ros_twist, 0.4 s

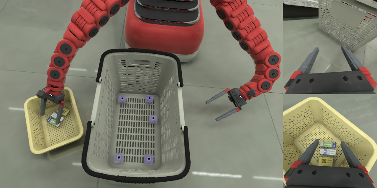R 685 -515 58, 59 -25 -77, -39 -92 0, 77. L 610 234 120, 44 -81 -37, -73 -57 37, 80. Camera 966 -121 844, -49 2 -87, -6 100 6

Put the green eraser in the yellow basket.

right_twist: {linear: {x: -0.032, y: 0.025, z: 0.180}, angular: {x: 0.16, y: 0.38, z: -0.01}}
right_gripper: {position: 0.080}
left_twist: {linear: {x: -0.001, y: 0.002, z: 0.000}, angular: {x: 0.00, y: 0.00, z: 0.00}}
left_gripper: {position: 0.080}
